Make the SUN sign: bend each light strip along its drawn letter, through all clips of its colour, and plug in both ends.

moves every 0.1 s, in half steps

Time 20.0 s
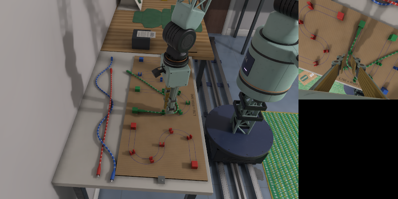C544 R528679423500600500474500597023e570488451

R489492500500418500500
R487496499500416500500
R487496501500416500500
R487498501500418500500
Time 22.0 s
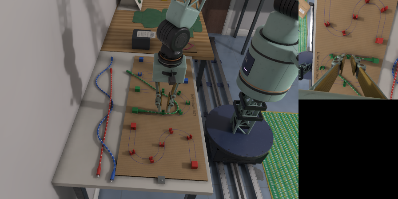C544 R523678423500600500400500505024e568489452

hold
hold
R503498503500498500500
R516498513500492500500
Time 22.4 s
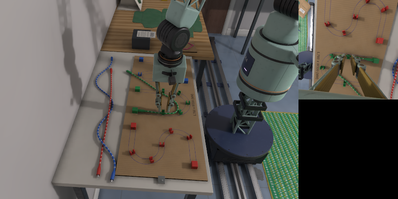C544 R523678423500600500400500504024e569488452

R535496527500486500500
R557496544500478500500
R570496556500472500500
R565502553500476500500
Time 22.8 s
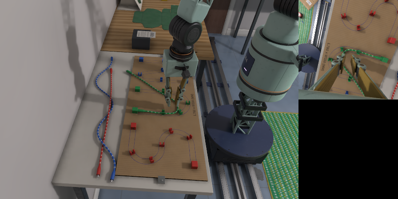C544 R533677431500600500401500490024e572484455

R548506539500482500500
R525506520501490497500
R509502505
hold
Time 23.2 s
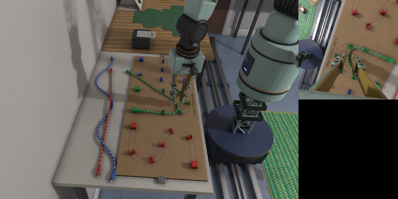C544 R539678436499600499402499481024e573481457

hold
hold
R499516503502494499500
R500530504500488500500
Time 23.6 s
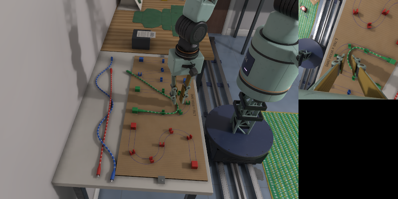C544 R539680437500600500402500479024e572482457

R500536504
R499528503
R500516500
R500508500500500500477
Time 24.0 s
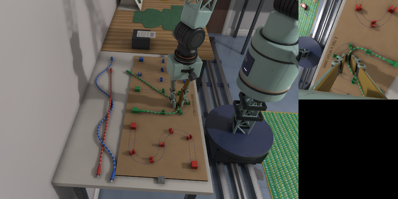C544 R539684437500600500403500476024e568487455

R500502500
hold
hold
hold
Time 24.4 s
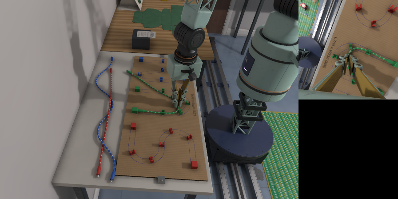C544 R539685437500600500403500476006e568487455

hold
R500498500
R500484500
R502470499500502500500
